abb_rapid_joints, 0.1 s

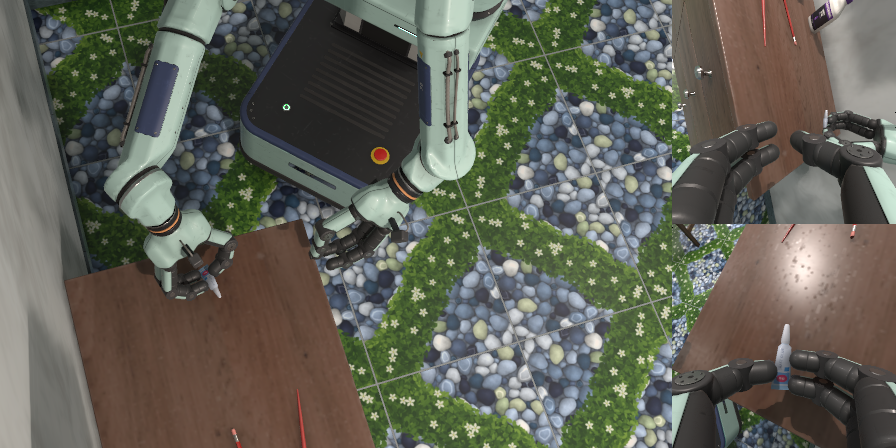R joints -13 76 -13 37 -2 76 9, 804 24 58, 5 44 -90, 88 -45 -17, 11, tips 0 -19 159, 15 15 159, -15 15 161. L joints -34 49 -56 122 -44 -57 -145, 676 189 111, 66 -37 -65, 38 -58 72, 13, tips 0 19 176, 15 -17 178, -15 -16 178. Torso joints 457. Camera 1221 328 1697, -35 -9 -93, -46 88 9
T_ROB_R: MoveAbsJ [-13.3,76.2,-13.0,36.9,-1.5,76.3,9.4], vmax, fine, tool0;
T_ROB_R: g_MoveTo 11.4;
T_ROB_R: Set_thumb [0.0,-18.8,158.9];
T_ROB_R: Set_index [15.2,14.8,159.4];
T_ROB_R: Set_middle [-15.2,15.4,160.6];
T_ROB_L: MoveAbsJ [-34.3,48.9,-56.3,121.9,-44.0,-57.4,-145.2], vmax, fine, tool0;
T_ROB_L: g_MoveTo 13.0;
T_ROB_L: Set_thumb [0.0,18.7,176.0];
T_ROB_L: Set_index [15.2,-17.1,177.7];
T_ROB_L: Set_middle [-15.2,-16.4,177.8];
Set_torso [456.5];

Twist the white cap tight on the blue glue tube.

T_ROB_R: MoveAbsJ [-15.3,76.2,-18.5,36.7,-0.9,77.1,26.8], vmax, fine, tool0;
T_ROB_R: g_MoveTo 0.0;
T_ROB_R: Set_thumb [0.0,-12.8,155.2];
T_ROB_R: Set_index [15.2,10.5,156.6];
T_ROB_R: Set_middle [-15.2,11.2,158.6];
T_ROB_L: MoveAbsJ [-35.6,47.6,-58.3,121.8,-49.3,-54.3,-142.5], vmax, fine, tool0;
T_ROB_L: g_MoveTo 12.5;
T_ROB_L: Set_thumb [0.0,18.6,176.2];
T_ROB_L: Set_index [15.2,-17.5,177.7];
T_ROB_L: Set_middle [-15.2,-15.9,177.7];
